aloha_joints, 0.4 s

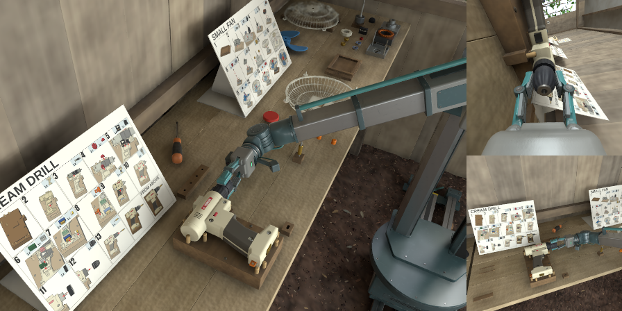R joints 62 67 159 159 101 -64 165, 620 -632 72, 100 0 -1, 1 -18 98, 39. Torso joints 703. Base. Camera 1345 -275 920, -67 -31 -67, -46 89 5
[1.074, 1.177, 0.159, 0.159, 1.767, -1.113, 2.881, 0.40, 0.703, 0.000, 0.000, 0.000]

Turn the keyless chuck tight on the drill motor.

[1.073, 1.175, 0.159, 0.159, 1.776, -1.115, 2.850, 0.56, 0.703, 0.000, 0.000, 0.000]
